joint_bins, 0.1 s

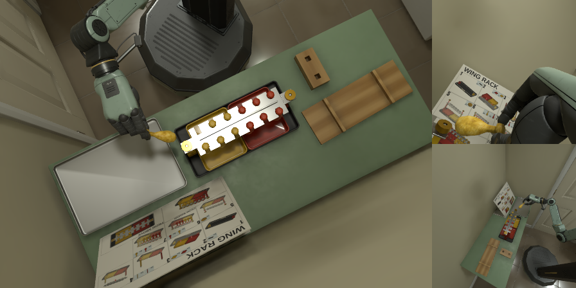R joints -13 4 122 47 -65 -31, 552 294 1080, 30 56 -77, 50 60 62, 5, tips 19 39 148, 21 72 149, 8 54 75, -14 51 67. Torso joints 695. Base. Camera 564 535 2028, -9 -8 -99, -56 83 -1

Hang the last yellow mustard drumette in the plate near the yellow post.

130 129 128 141 116 103 0 128 128 128 128 128 128 128 128 128 128 128 128 128 128 128 128
